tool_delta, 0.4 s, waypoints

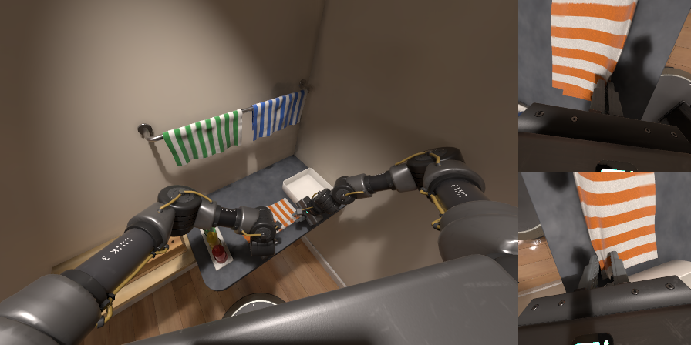R 176 749 377, -39 91 14, -50 -34 80, 22. L 2 748 267, -3 93 37, 50 34 -80, 4. Base. Head -11 49. Camera 773, 0 75 66, 100 0 0

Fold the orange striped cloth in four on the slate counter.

R501501497500500500499 L501499497500500500519 B500500500
